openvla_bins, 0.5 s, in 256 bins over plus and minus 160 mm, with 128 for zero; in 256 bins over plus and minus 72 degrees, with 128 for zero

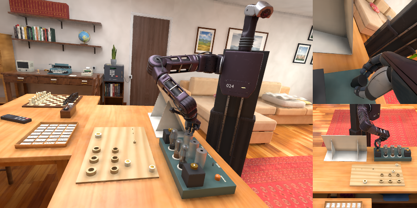R 168 153 872, -8 96 27, 59 -18 79, 28, tips 13 19 104, 20 60 105, 5 60 105, -8 34 55, -18 33 47. Base. Camera 1259, 8 -96 -28

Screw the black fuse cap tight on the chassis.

128 128 128 134 52 106 57 128 132 128 128 124 128 128 124 128 128 128 128 129 128 130 128 128 128
